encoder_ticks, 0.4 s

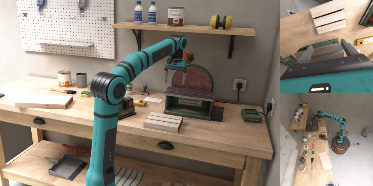R joints 19 2 80 0 99 -17, 630 -197 253, 0 0 -100, 3 100 0, 92. Camera -795 -465 698, 89 30 -34, 32 -95 2
2265,2069,2953,2048,3170,1850,92

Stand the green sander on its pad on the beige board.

2155,2021,3031,2047,3141,2059,92
